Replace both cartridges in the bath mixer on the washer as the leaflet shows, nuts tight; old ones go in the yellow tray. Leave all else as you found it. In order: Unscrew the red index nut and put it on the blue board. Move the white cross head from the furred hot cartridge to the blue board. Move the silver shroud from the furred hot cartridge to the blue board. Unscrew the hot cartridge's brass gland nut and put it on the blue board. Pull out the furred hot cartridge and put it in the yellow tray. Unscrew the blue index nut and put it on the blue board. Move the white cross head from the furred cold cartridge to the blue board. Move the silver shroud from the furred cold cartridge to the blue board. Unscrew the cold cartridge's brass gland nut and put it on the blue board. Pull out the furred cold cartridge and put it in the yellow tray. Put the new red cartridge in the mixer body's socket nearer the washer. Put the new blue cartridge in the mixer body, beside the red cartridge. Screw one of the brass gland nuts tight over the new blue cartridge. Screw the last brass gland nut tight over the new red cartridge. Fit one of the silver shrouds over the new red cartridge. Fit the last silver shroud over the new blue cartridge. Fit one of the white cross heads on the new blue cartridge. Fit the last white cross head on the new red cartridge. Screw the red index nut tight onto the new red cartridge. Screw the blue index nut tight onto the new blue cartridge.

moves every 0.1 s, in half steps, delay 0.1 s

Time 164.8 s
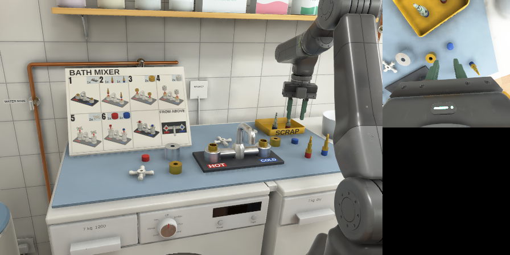C521 R599590509500600500599500483036e586492425

R520500408
R519502418500502500500
R515504434500504500500
R511506449
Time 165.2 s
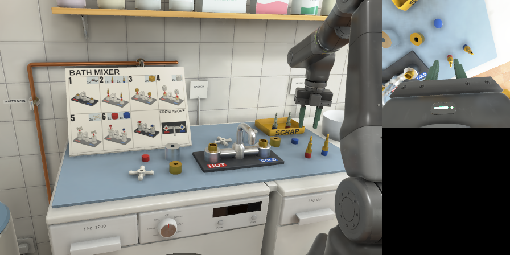C521 R603591491500600501598500481036e588485412

R507504469
R504502487
hold
hold
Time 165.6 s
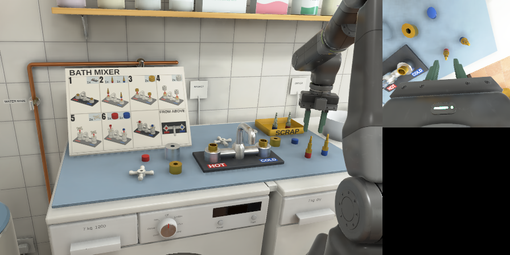C521 R604592487500600500598500480036e588484410

hold
hold
R498498499
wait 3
R499520498
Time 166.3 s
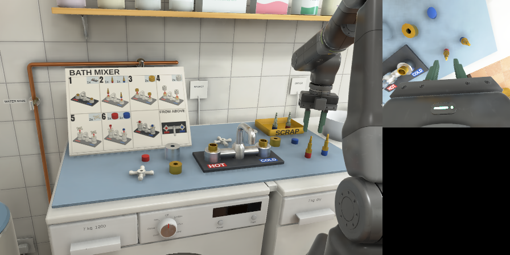C521 R604592487500600500598500480036e588484410

R499544498
R499554498
R499554498
R499546498
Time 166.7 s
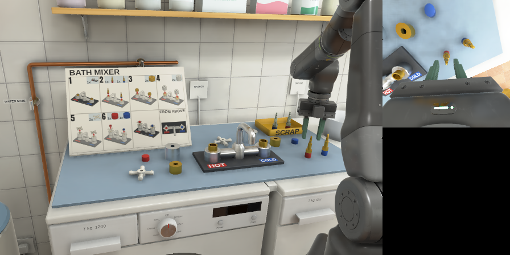C521 R604601487500600500598500480036e588487416

R501534498
R501516498
hold
R499500498
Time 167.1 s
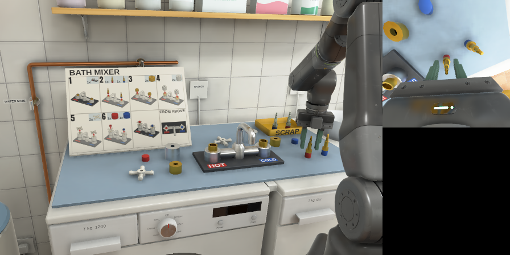C521 R604608487500600500598500480036e588488419

R499500498500500500464
hold
R501498498
hold
